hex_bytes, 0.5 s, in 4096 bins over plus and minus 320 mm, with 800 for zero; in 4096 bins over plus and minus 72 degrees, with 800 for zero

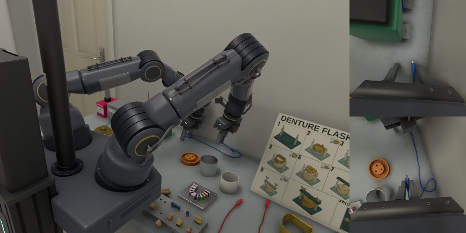R 218 556 990, -19 96 22, 77 0 64, 10. L 86 633 1150, -23 95 19, 63 0 78, 50. Base. Camera 647, 2 42 91, 100 -5 0

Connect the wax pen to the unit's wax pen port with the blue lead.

800800800800800800FFF8048058038037FD800DD1800800800
